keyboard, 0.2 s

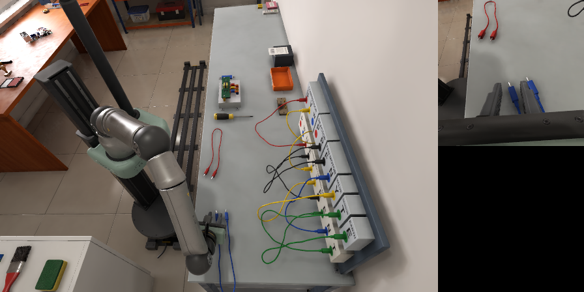R -103 868 345, 14 57 81, 99 0 -17, 29. Base. Camera 1710, -8 79 61, 99 10 0

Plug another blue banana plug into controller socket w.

> d2 f16 w4
